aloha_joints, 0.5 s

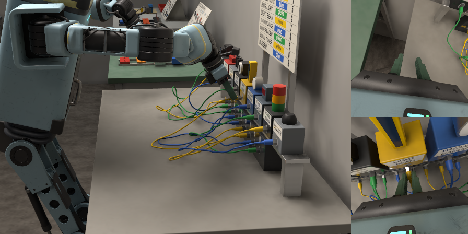R joints 106 28 -100 91 -120 68 71, 609 -124 145, 52 0 -85, 2 -100 1, 12. L joints 111 108 -97 138 -112 62 37, 354 452 196, 57 2 -82, 2 -100 0, 33. Torso joints 485. Base. Camera 276 -1743 649, 8 94 -33, 100 -8 0
[1.935, 1.883, -1.686, 2.411, -1.954, 1.079, 0.639, 0.30, 1.846, 0.485, -1.749, 1.589, -2.088, 1.179, 1.231, 0.11, 0.485, 0.000, 0.000, 0.000]

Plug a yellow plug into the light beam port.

[1.934, 1.874, -1.688, 2.404, -1.955, 1.079, 0.640, 0.30, 1.840, 0.472, -1.745, 1.545, -2.094, 1.161, 1.210, 0.00, 0.485, 0.000, 0.000, 0.000]
